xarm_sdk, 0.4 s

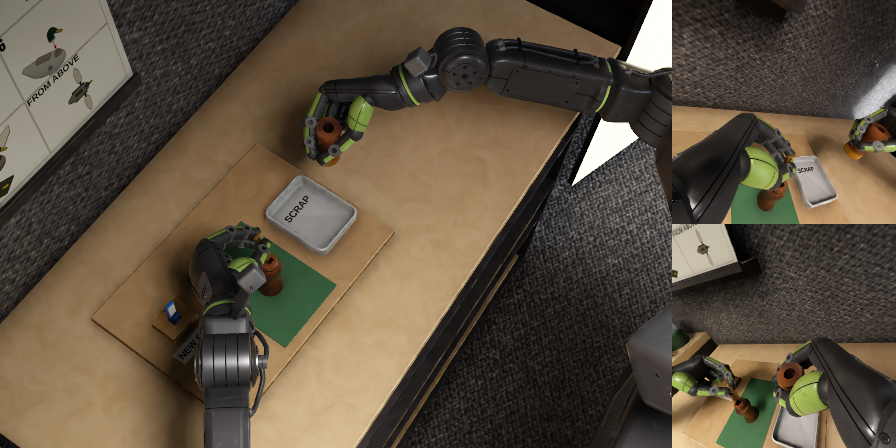R 567 -215 938, 7 79 -62, 100 -9 0, 0, tips 15 38 123, 24 52 124, 6 52 124, -10 45 57, -22 42 51. L 578 -76 896, -9 -86 -50, -99 11 0, 1, tips 16 -37 124, 23 -54 125, 5 -52 126, -10 -41 57, -21 -40 52. Base. Camera 201 418 2006, 23 -44 -86, -86 -51 3
right.set_servo_cartesian([566.9, -214.5, 938.3, -180.0, -52.0, 84.8])
right.set_gripper_position(0)
right.move_thumb(14.7, 37.8, 123.0)
right.move_index(23.5, 51.6, 123.8)
right.move_middle(5.7, 52.4, 124.5)
right.move_ring(-9.9, 44.7, 56.8)
right.move_little(-21.9, 41.7, 50.8)
left.set_servo_cartesian([578.5, -75.8, 896.3, 179.8, -59.8, -95.9])
left.set_gripper_position(9)
left.move_thumb(15.7, -37.2, 124.4)
left.move_index(23.1, -54.4, 125.0)
left.move_middle(5.4, -52.0, 125.8)
left.move_ring(-9.8, -40.7, 57.4)
left.move_little(-21.4, -39.8, 52.5)
base.move(0.0, 0.0, 0.0)

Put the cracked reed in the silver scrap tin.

right.set_servo_cartesian([566.8, -214.3, 938.5, -180.0, -52.0, 84.8])
right.set_gripper_position(2)
right.move_thumb(11.2, 46.1, 119.8)
right.move_index(23.1, 49.7, 123.0)
right.move_middle(5.5, 49.8, 123.2)
right.move_ring(-10.2, 44.1, 56.6)
right.move_little(-21.5, 41.3, 51.4)
left.set_servo_cartesian([579.4, -108.5, 894.7, 179.6, -51.7, -95.3])
left.set_gripper_position(0)
left.move_thumb(16.5, -52.4, 118.6)
left.move_index(21.8, -48.0, 122.8)
left.move_middle(5.6, -44.4, 121.7)
left.move_ring(-9.9, -41.0, 56.7)
left.move_little(-21.4, -40.8, 51.5)
base.move(0.1, 0.2, 0.0)
